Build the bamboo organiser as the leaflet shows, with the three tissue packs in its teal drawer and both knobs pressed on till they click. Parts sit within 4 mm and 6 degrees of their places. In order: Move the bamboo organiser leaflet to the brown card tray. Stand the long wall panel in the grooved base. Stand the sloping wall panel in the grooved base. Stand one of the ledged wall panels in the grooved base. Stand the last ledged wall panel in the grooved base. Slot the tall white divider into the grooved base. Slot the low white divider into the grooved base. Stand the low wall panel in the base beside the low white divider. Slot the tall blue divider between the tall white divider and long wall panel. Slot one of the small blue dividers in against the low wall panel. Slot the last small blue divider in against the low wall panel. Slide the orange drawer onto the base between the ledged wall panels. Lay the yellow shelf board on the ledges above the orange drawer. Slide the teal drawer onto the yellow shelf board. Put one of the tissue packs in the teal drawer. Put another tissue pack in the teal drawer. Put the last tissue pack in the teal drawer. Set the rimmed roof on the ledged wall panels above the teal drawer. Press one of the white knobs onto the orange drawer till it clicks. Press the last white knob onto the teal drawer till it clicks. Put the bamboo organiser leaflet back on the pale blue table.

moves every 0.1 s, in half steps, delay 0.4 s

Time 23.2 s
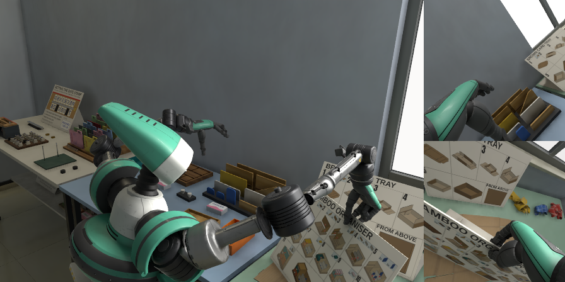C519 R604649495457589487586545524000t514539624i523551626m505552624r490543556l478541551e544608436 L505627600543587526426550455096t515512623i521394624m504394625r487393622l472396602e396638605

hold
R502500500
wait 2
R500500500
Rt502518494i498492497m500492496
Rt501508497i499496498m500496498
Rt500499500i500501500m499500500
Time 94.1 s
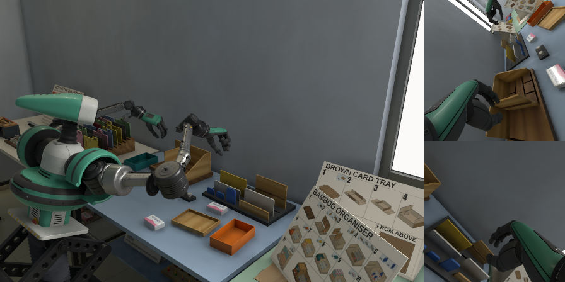C519 R517646626545589500560470574020t515530625i524564626m506565625r490540566l478539559e470632526 L433658718533592523408525530019t515470625i523437626m507436625r490459565l478461560e316641699

R613556516469506486500 L391434485485438480500
R605554514471506486500 L393434486487440481500
R585554511476506490500 L401444486488444485500
R562544510484504491500 L416450491487452487500
R535530507492500493500 L439462493490464491500
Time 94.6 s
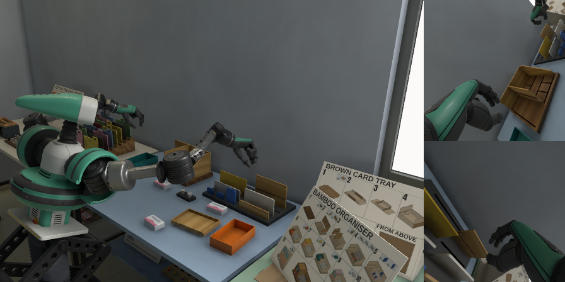C519 R548660629552580472563486577020t515530625i524564626m506565625r490540566l478539559e475628545 L405642714536588531413543477019t515470625i523437626m507436625r490459565l478461560e286639691

R516520503 L460474495496476494500
L480486498498488499500
hold
R500500500500500500500 L500498500
L500500500
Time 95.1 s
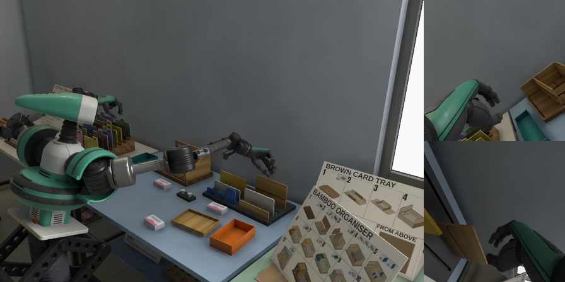C519 R567672631556570455565496576020t515530625i524564626m506565625r490540566l478539559e474631566 L382628711534586537439550439019t515470625i523437626m507436625r490459565l478461560e274638682

L498500499500500500500
hold
hold
hold
hold
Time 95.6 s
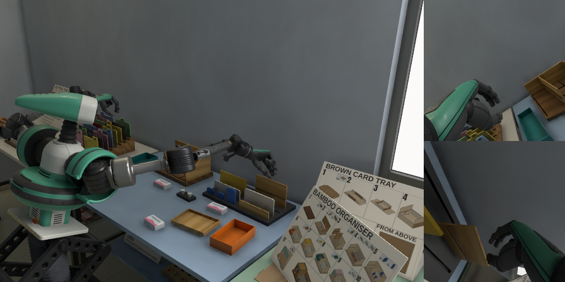C519 R567673631557569456565495576020t515530625i524564626m506565625r490540566l478539559e474632566 L379627711533587538442550435019t515470625i523437626m507436625r490459565l478461560e274638682

hold
R499500502
hold
hold
R500498500
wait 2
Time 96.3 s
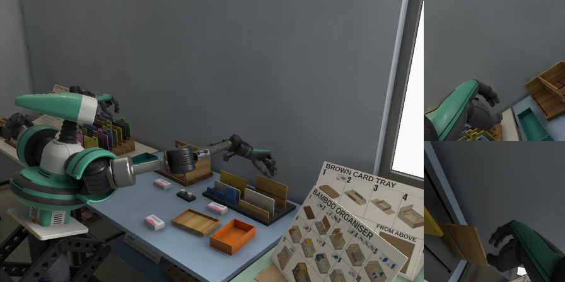C519 R567673631557569456565495576020t515530625i524564626m506565625r490540566l478539559e474632566 L379627711533587538442550435019t515470625i523437626m507436625r490459565l478461560e273638682

R501502496
R503508491500502500500
R504520487
R504528487
R503534492502500501500
R501532496e500500500
R499526497e500500500 L500498500
R498516499
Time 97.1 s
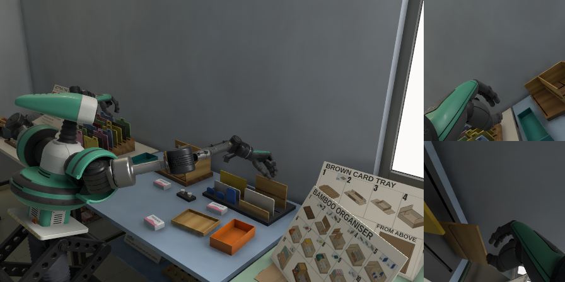C519 R568675630556569455566495575020t515530625i524564626m506565625r490540566l478539559e474633566 L379627711533587538442550435019t515470625i523437626m507436625r490459565l478461560e273638682

hold
R501502498
hold
hold
hold
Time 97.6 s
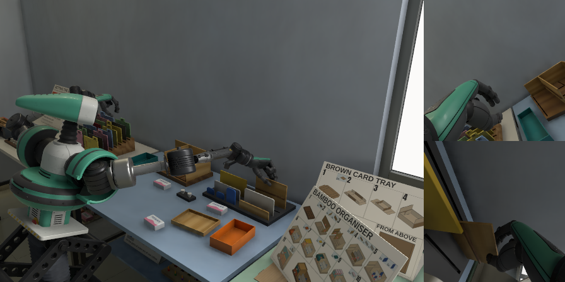C519 R568682629556570456566495575020t515530625i524564626m506565625r490540566l478539559e475634565 L379627711533587538442550435019t515470625i523437626m507436625r490459565l478461560e274638682

Rt500506500i500494500m500495500
hold
Rt500506500i500493500m500495500
Rt500506500i500493500m500495500
Rt500505500i500493500m500495500
Rt500506500i500494499m500495500
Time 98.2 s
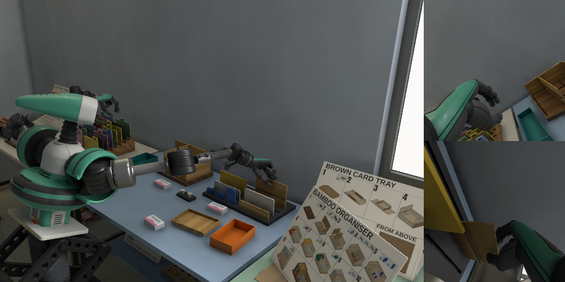C519 R568682629556570456566495575014t515532625i524561626m506562625r490540566l478539559e475634566 L379626711533587538442550435019t515470625i523437626m507436625r490459565l478461560e274638682

Rt500501499i499498499m500495500
Rt501506498i499495498m500499499
Rt501512496i498492498m500497498r500500499l501500499
Rt502518494i498491497m499496497r500500497l501501497
Rt502518494i497490496m499494497
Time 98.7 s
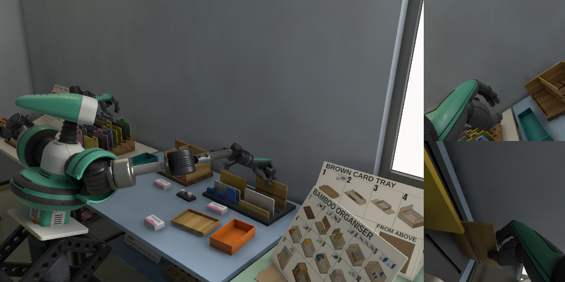C519 R568682629556570456566495575003t515537626i525554627m507555626r490540566l478539559e475634566 L379626711533587538442550435019t515470625i523437626m507436625r490459565l478461560e274638682

Rr500500497l501500497 E502500
Rr500500497l501500498 E518501
Ri497489496l500500498 E548502
Rr500500497l500500498 E583504
E614506
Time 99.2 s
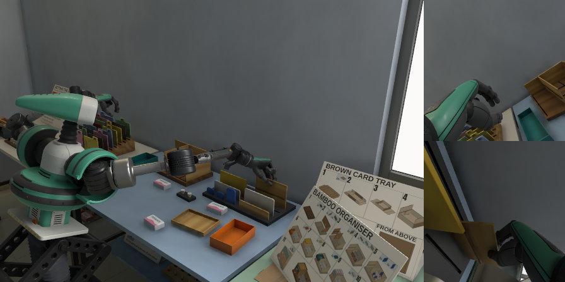C519 R568682629556570456566495575001t515538625i525554626m506555625r490540563l479540557e475634566 L379626711533587538442550435019t515470625i523437626m507436625r490459565l478461560e274638682

Rr500501497l500501498 E629507
E627506
E606505
Rr500501499l500501499 E571503
hold
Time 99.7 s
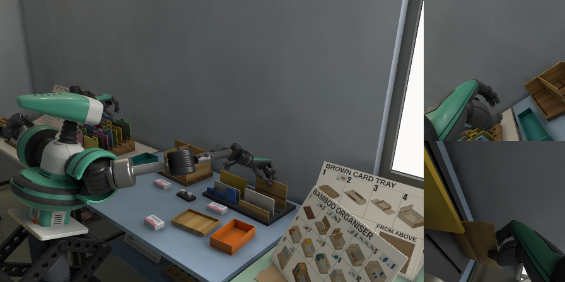C519 R568682629556570456566495575001t515538625i525554626m506555625r490540559l479540553e475634566 L379626711533587538442550435019t515470625i523437626m507436625r490459565l478461560e274638682

hold
Rr500501499l500501499
hold
hold
hold
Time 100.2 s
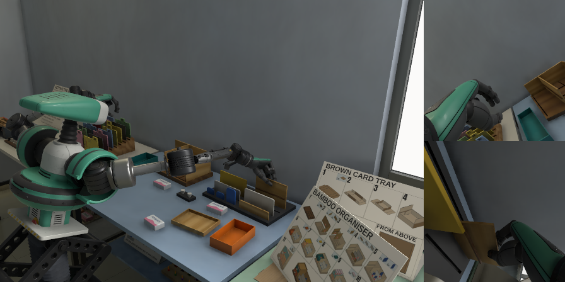C519 R568682629556570456566495575001t515538625i525554626m506555625r490541557l478541552e475634566 L379626711533587538442550435019t515470625i523437626m507436625r490459565l478461560e274638682

R500496500
R500490500
R499480498
R498470496
R501456493501502502500
R502440487
R501422481500502504500
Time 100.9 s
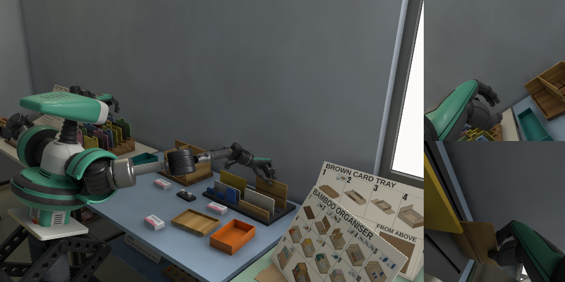C519 R568681629556570456566495575001t515538625i525554626m506555625r490542556l478542551e475634566 L379627711533587538442550435019t515470625i523437626m507436625r490459565l478461560e274638682

R497414474502502508500
R484416470503500510500
R468426470501496511500
R445446470501492511500
R426466472503490510500
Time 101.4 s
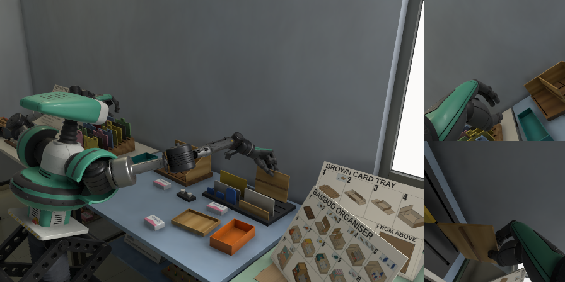C519 R569668626554571455567496574001t514538625i525553626m506555625r490542556l478542551e474629563 L379627711533587538442550435019t515470625i523437626m507436625r490459565l478461560e274638682

R406488473503486510500
R392502477503484510500e494518408
R383512477503482510500e490528410
R381514478503480510500
R382512480506478511500
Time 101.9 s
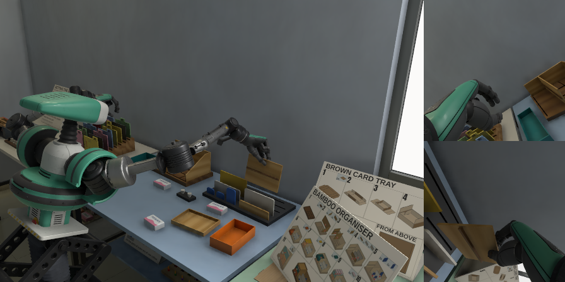C519 R556654619551576460562499578001t514538625i525553626m506555625r490542556l478542551e473622549 L379627711533587538442550435019t515470625i523437626m507436625r490459565l478461560e274638682

R385512480508478511500
R390510482510474510500
R399506486515470510500
R407502489523466508500
R415502489527462508500
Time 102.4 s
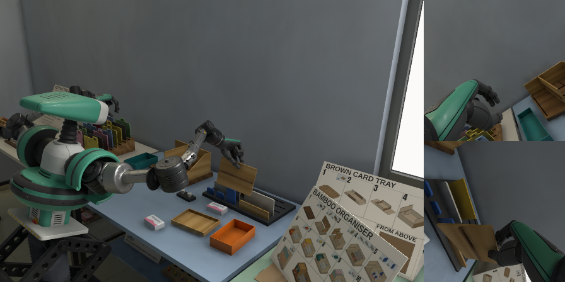C519 R527656614552581473547500588001t514538625i525553626m506555625r490542556l478542551e470628527 L379626711533587538442550435019t515470625i523437626m507436625r490459565l478461560e274638682

R420502491532458508500
R425500492534456509500
R425500492534456509500
R426500494534456509500e441568454
R426500494536456508500e440564464
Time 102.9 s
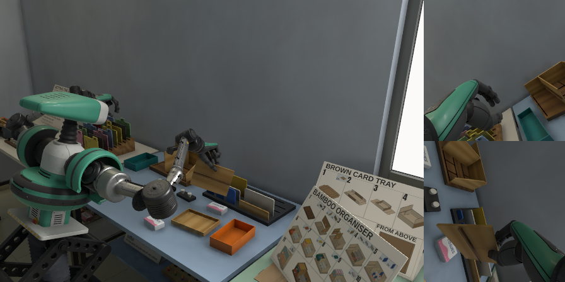C519 R504658611551586502521486597001t514538625i525553626m506555625r490542556l478542551e462641509 L379626711533587538442550435019t515470625i523437626m507436625r490459565l478461560e274638682

R430500492536458508500e442564472
R431502494536456508500
R432502496535456506500
R430500497535456506500
R430502497534456509500
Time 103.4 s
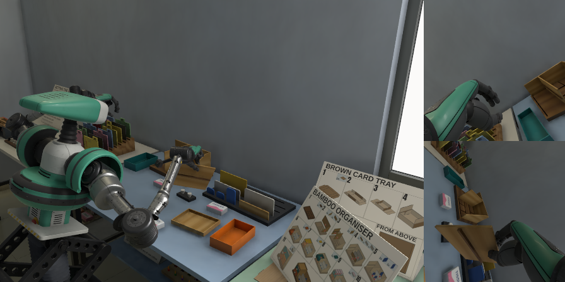C519 R485658611537582544486458590001t514538625i525553626m506555625r490542556l478542551e448659497 L379626711533587538442550435019t515470625i523437626m507436625r490459565l478461560e274638682

R430502497534456509500
R431502499534456509500i497491497m500492496r499501499
R434502504532458505500e482554530
R437500514530460504500e497540531
R444496530522468499500e517522532
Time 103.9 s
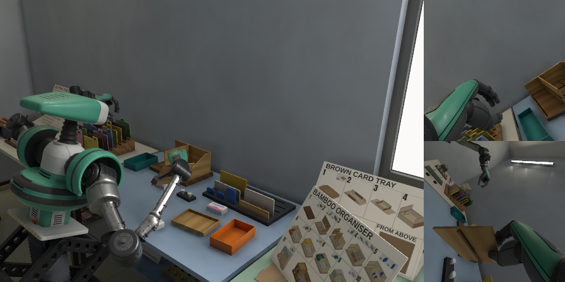C519 R468658611514567573461436566001t514538625i524553626m506556625r490542556l478542551e437677496 L379626711533587538442550435019t515470625i523437626m507436625r490459565l478461560e274638682

R450492547516476496500e538506532
R458488570508486489500e565482531
R468484588501494486500e586458533
R474480596495502482500e597436536
R481480595494506480500e596420539
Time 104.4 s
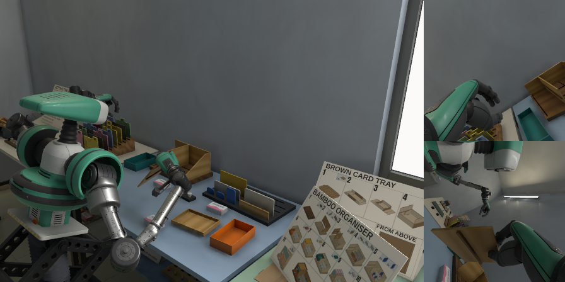C519 R450656616483545588445422529001t513538625i524552626m507556625r490543555l478542551e434689504 L379626711533587538442550435019t515470625i523437626m507436625r490459565l478461560e274638682

R484482588495508482500t505517494i498492497e585424547
R487484582493510483500e566450560
R489482576494510485500e550480575
R487478585495508482500e542502600
R482476601494508481500e541506626
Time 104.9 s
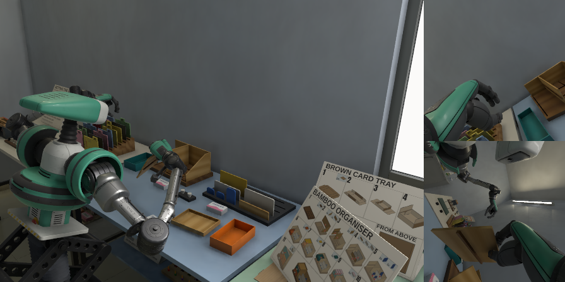C519 R442652638487548587434431528001t513538625i524552626m507556625r490543555l478542551e455677513 L379626711533587538442550435019t515470625i523437626m507436625r490459565l478461560e274638682

R478474614493510479500e537496644
R476474620492510477500e527482647
R481478595494508481500
R490484549
hold
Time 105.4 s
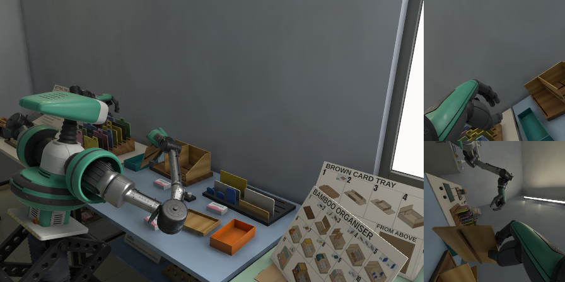C519 R439648661500554584426444537001t514538625i524553626m507556625r490543555l478542551e469672535 L379626710533587538442550435019t515470625i523437626m507436625r490459565l478461560e274638682

hold
hold
R492490548498504492500
R482482594493508483500
R476474620492510477500
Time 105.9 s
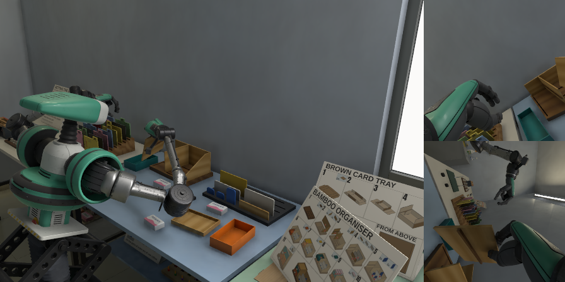C519 R436645676510557581422453542001t514538625i524553626m507556625r490543555l478542551e472669558 L379626711533587538442550435019t515470625i523437626m507436625r490459565l478461560e274638682

R476476620491510475500
R477474617491510475500
R479476616491510475500
R480484611492510477500
R481496604493510479500
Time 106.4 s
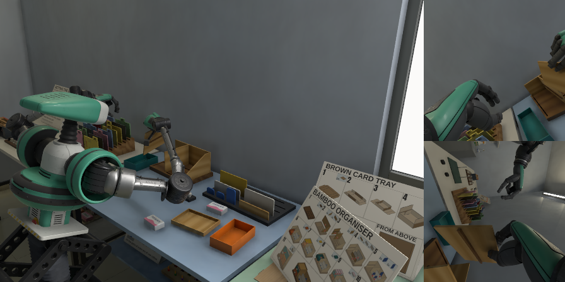C519 R434642694520559578420464548001t514538625i524553626m507556625r490543555l478542551e471664574 L379627711533587538442550435019t515470625i523437626m507436625r490459565l478461560e274638682

R485516585494510481500m498491496
R490538569495510482500
R496566548497510486500e470504528
R499588532499510489500e483522514
R502598517498510492500
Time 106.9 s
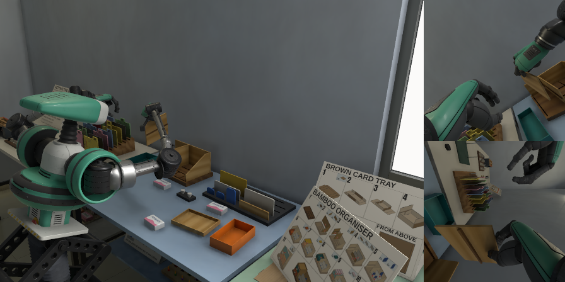C519 R429639721537560571419484556001t514538625i524553626m507555625r490543555l478542551e458650601 L379627711533587538442550435019t515470625i523437626m507436625r490459565l478461560e274638682

R500596509499508494500m500493496
R500580504500506496500
R499564503499504498500
R501540502499502498500
R500524500
